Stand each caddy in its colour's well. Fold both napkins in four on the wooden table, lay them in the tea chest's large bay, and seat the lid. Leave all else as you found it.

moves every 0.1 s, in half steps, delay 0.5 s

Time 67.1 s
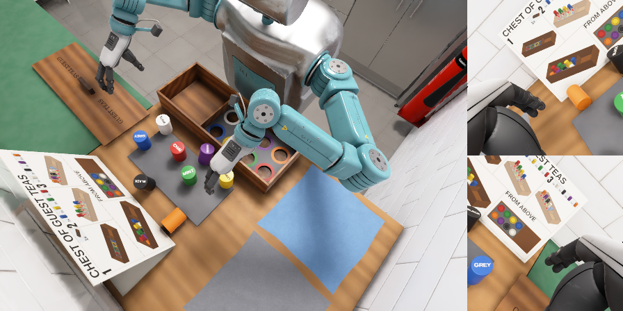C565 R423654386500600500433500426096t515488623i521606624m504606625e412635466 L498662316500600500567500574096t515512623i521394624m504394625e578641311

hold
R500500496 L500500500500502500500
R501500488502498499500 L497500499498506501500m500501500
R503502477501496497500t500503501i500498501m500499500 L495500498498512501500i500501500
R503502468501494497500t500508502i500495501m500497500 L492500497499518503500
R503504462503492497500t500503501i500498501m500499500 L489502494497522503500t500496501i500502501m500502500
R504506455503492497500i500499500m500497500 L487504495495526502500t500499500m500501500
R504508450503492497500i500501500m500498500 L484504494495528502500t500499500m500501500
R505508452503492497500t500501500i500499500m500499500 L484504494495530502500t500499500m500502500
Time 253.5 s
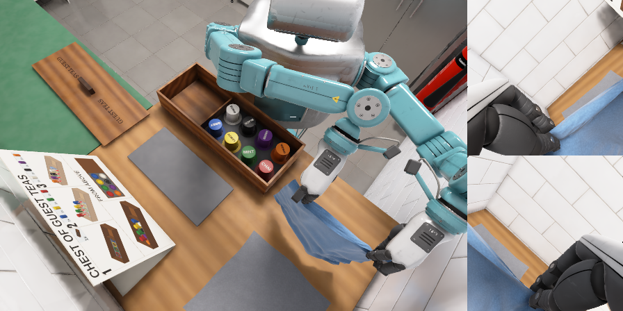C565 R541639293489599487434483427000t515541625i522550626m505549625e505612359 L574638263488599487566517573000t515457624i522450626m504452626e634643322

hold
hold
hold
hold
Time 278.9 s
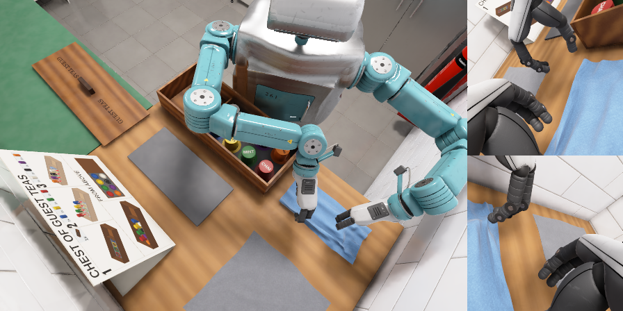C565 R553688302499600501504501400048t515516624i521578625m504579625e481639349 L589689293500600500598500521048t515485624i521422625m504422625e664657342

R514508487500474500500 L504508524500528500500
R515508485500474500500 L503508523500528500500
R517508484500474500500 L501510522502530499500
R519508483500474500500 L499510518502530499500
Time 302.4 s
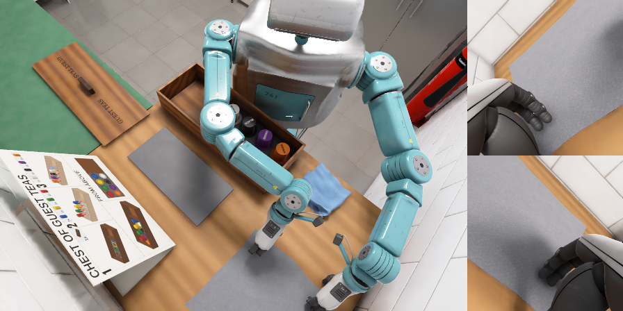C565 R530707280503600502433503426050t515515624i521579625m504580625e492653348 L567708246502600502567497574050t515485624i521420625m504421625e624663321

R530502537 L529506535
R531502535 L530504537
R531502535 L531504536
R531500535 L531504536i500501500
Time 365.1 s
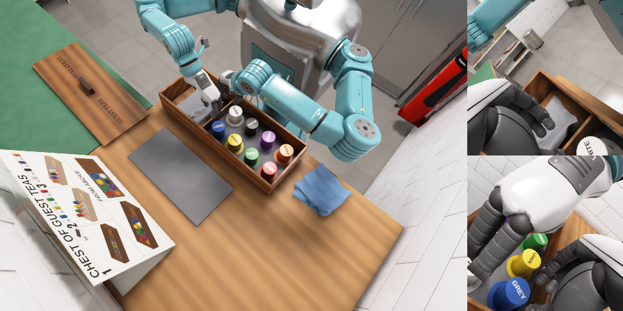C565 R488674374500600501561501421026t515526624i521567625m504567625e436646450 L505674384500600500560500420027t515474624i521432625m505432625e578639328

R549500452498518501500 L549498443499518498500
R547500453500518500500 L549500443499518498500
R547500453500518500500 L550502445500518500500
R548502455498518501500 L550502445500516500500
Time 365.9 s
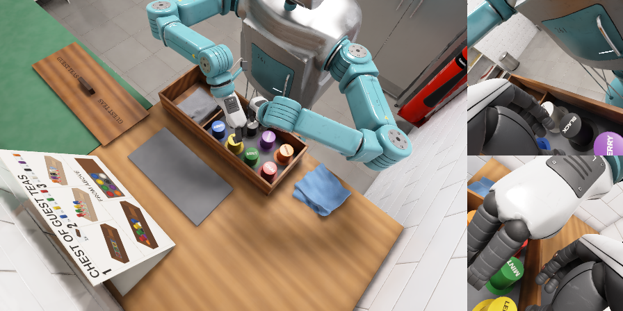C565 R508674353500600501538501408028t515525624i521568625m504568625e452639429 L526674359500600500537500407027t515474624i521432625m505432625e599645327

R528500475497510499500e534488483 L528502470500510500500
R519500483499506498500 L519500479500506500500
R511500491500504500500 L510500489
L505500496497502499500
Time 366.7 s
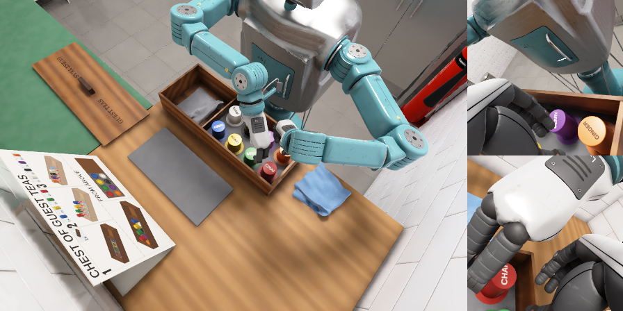C565 R522675339500600500521500402028t515525624i521568625m504568625e469633418 L541675343500600500521500402027t515474624i521432625m505432625e609646328

B507501517
B513503531
B518504545
B522504556
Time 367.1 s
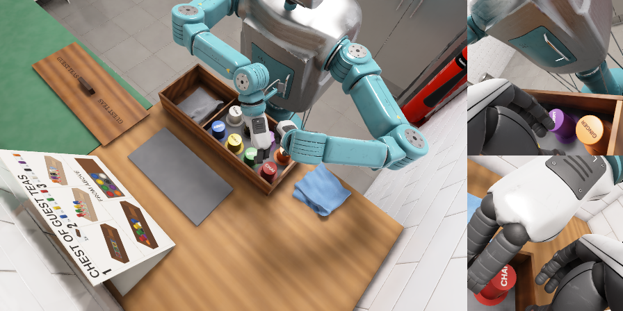C565 R522675339500600500520500402028t515525624i521568625m504568625e469633418 L541675343500600500520500402027t515474624i521432625m505432625e609646328

B525505563
B527506568
B527506569
B526506568
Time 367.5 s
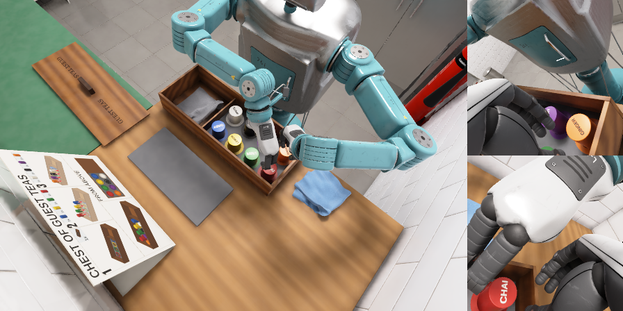C565 R531675331500600500529500404028t515525624i521568625m504568625e471633405 L549675337500600500529500404027t515474624i521432625m505432625e618646328

B525506563
B522505554
B517503543
B511502530
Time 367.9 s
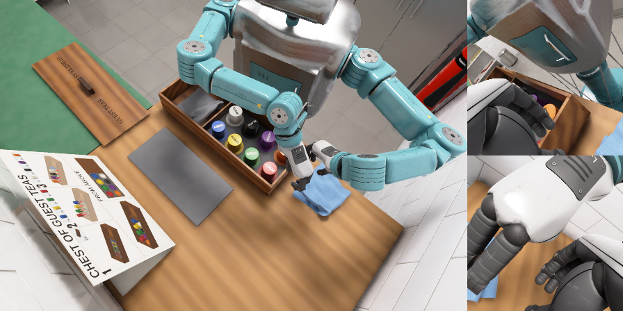C565 R553675316500600500548500412028t515525624i521568625m504568625e480633376 L570675325500600500548500412027t515474624i521432625m505432625e639646331

B506501516
hold
hold
hold
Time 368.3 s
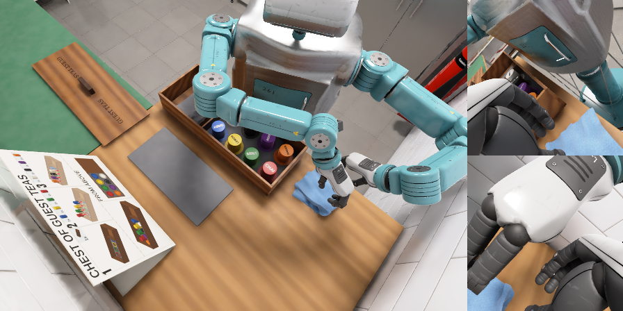C565 R574675307500600500563501422028t515525624i521568625m504568625e491633353 L589675318500600500563500422027t515474624i521432625m505432625e656646336

hold
hold
hold
R502506499 L502506499i500499500
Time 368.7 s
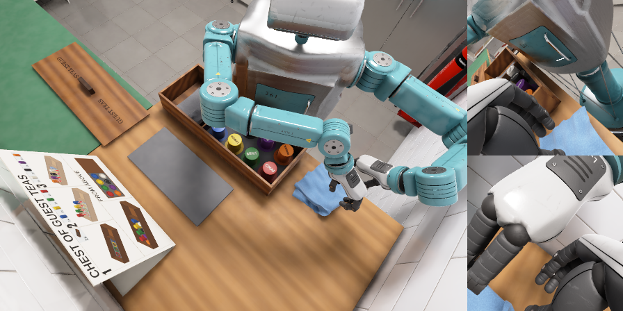C565 R577675306500600500565500424028t515525624i521568625m504568625e493633350 L592675318500600500565500424027t515474624i521432625m505432625e659646338

R505514498 L505516496
R507526495500502500500 L508526494500502500500
R508534494 L508532494t500501500m500499500
R510540493500502500500 L509540492500502500500
R510546493500502500500 L509546492500502500500
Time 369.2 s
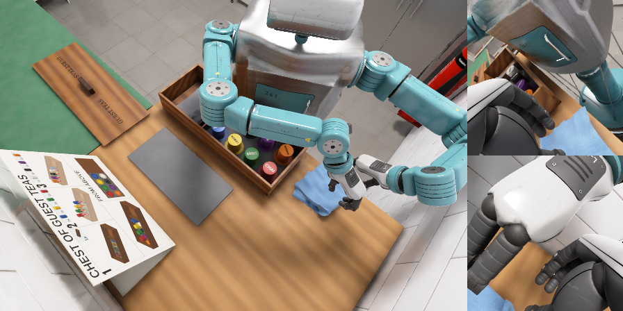C565 R577675306500600500565500424028t515525624i521568625m504568625e493633350 L592675318500600500565500424027t515474624i521432625m505432625e659646338

R510548493500502500500 L509550492500502500500
R508548494500502500500 L508550494500502500500
R505548496 L507550495
R505550496 L505548496
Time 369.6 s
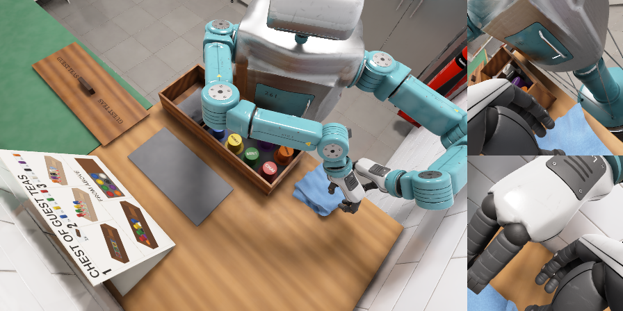C565 R579681305500600500564500423028t515525624i521568625m504568625e495637349 L594681317500600500564500423028t515475624i521431625m505431625e660649338

R504550498e504540498 L505548496
R504548498e502540499 L504548498
R502542499e502532499 L502544499
R502534499e500530500 L500536500e499504503
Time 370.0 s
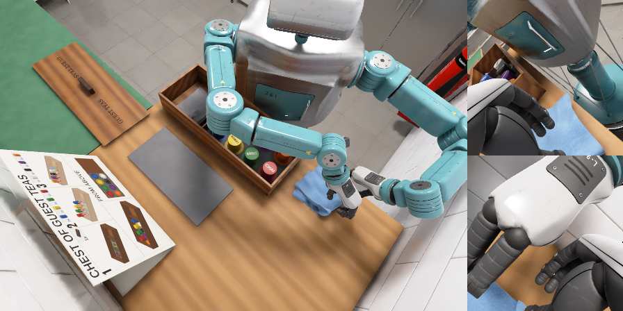C565 R581691304500600501563501422028t515525624i521568625m504568625e497642349 L596691316500600500563500422029t515475624i521431625m505431625e661653339

R500524500e501530502 L499524498
R500516500e501524502 L502516499
R499510498
L500502500
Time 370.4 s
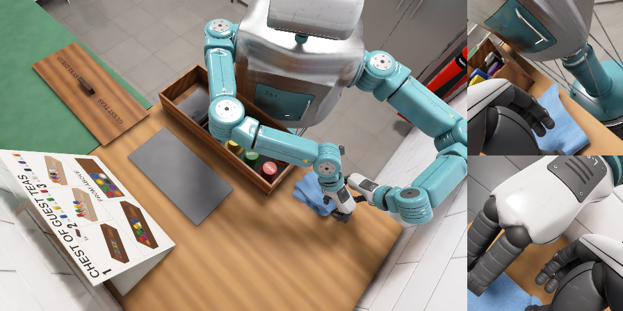C565 R582701303500600500563501422028t515525624i521568625m504568625e498650348 L597702315500600500563500422029t515475624i521431625m505431625e661656340

hold
hold
hold
R500502500 L500502500
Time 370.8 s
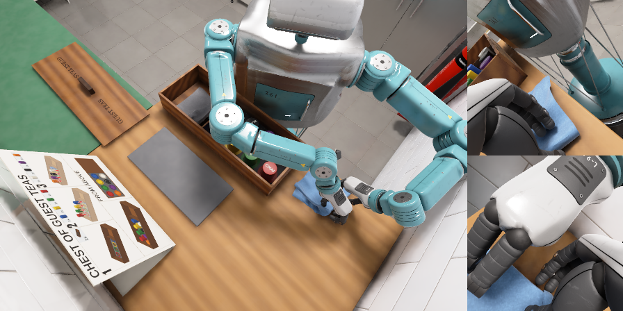C565 R582706303500600501563500422028t515525624i521568625m504568625e498655349 L597707315500600500563500422029t515475624i521431625m505431625e661656340

R500504500 L500504500
R500504500 L500506500
R500504500 L500506500
R500506500 L500504500
Rt501503500i500497500m500497500 L500504500t500498500i500503500m500503500
Rt501506500i500495500m500495500 Lt500496500i500505500m500505500
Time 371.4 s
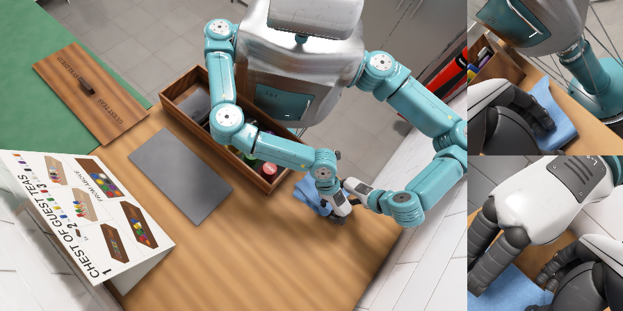C565 R582707303500600500563500422028t515525624i521568625m504568625e498655349 L597707315500600500563500422029t515475624i521431625m505431625e661656340

R500502500i500495500 Lt500496500i500505500
Rt500505500i500494500m500495500 Lt500496500i500505500m500505500
Rt500505500i500494500m500495500 Lt500496500i500505500m500505500
R500504500t500505500i500494500m500495500 Li500505500m500505500
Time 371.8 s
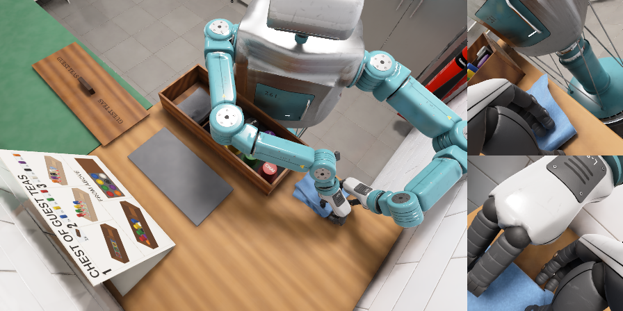C565 R582707303500600500563500422027t515526624i521568625m504568625e498656349 L597708315500600500563500422028t515475624i521432625m505432625e661657340

Rt500505500i500494500m500495500 L502504499t500496500i500506500m500505500
R500504500500502500500t500506500i500493500m500495500 Lt500496500i500506500m500505500
Rt500507499i500492499m500495500 Lt500496500i500506500m500505500
R499506498t500508499i500491499m501494500 L502506499t500495500i500507500m500505500
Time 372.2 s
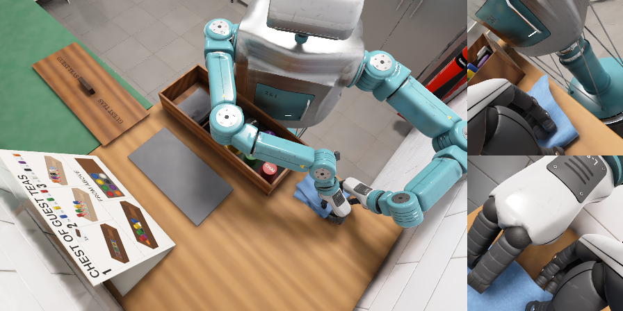C565 R582707303500600500563500422015t515531625i521561626m504562625e498656349 L597708315500600500563500422017t515470624i521438626m505438625e661657340

Rt500502499i500492498m501494499 Lt500494500i500507499m500505500
Rm500494499 L502506499t501497500i500503499m500506500
R499504498m500494499 Lt501498499m500506499
Rm500494499 L502504499
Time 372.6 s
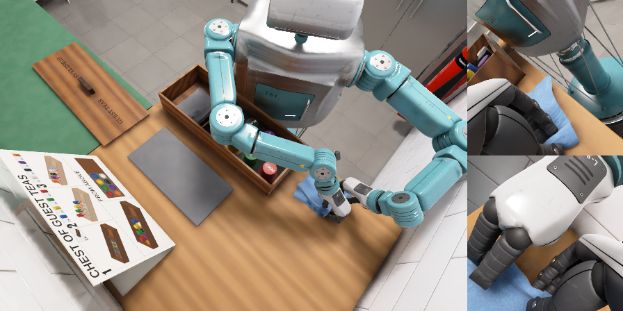C565 R582707303500600500562500422006t515535625i522555626m503557626e499656349 L597708315500600500563500422009t515467625i521443626m505443626e661657340

Rt501517495i498490496m501496497 Lt503480494i499512496m500505497
Rt503531487i497481491m501491494 Lt505466487i498521491m500509495
Rt505542478i496474486m501487492 Lt506458479i497526486m501513492
L502504499i497525486
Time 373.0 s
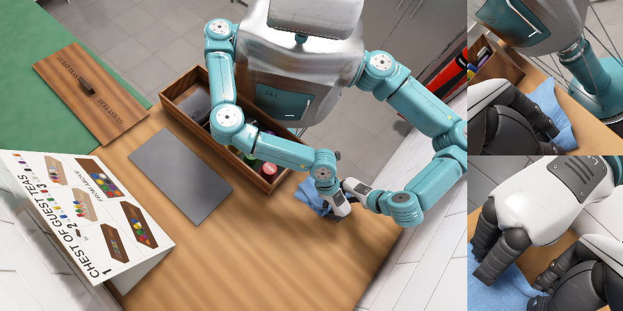C565 R582707303500600500562500422001t515534625i522550626m504551626e499656349 L596708315500600500563500422006t514468625i521447626m505448626e661657340

R497506499i497474485 Li497526486
Ri497473485 Lt507460478
R497504499t505541478 Li497527485m504513493
hold
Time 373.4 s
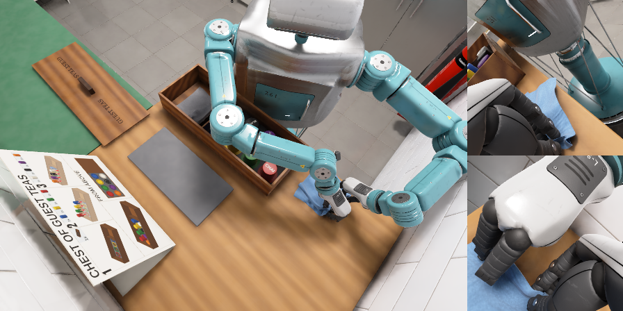C565 R582707303500600500562500422000t515536625i521550625m505551625e499656349 L597708315500600500563500422000t513463624i521450625m503449625e661657340

L500506500
Li497527485
hold
L503506501
hold
L503504501
R497498499 L502498499
R497490499 L500490500
R497478499 L499480503500502500500
R496468502 L499468503
R495460504 L499460503
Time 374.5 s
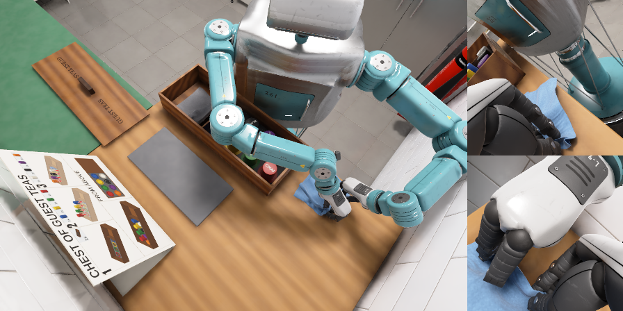C565 R582707303500600500562500422000t515536625i521550626m504551625e499656349 L596708315500600500563500422000t514463624i521450626m502450625e661657340

R493458505498498501500 L495458504
R492458508 L493458510
R489458509500500500500 L490458511
R484458514 L486458513
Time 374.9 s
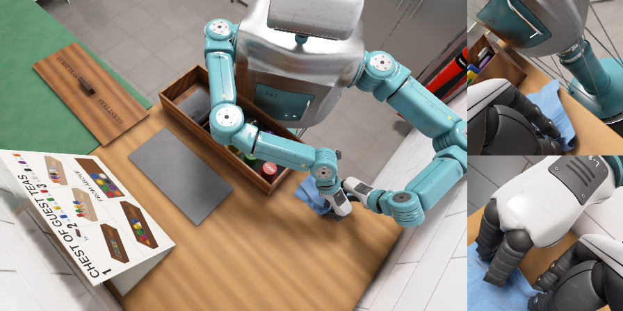C565 R582704303500600500562500422000t515537625i521550626m504551625e498654348 L596705315500600500562500422000t514463624i521450626m502450625e661656340

R482460514 L483460516
R482466514e478474501 L483466516
R484474514e481466502 L486474513
R487482510e484468503 L489482509
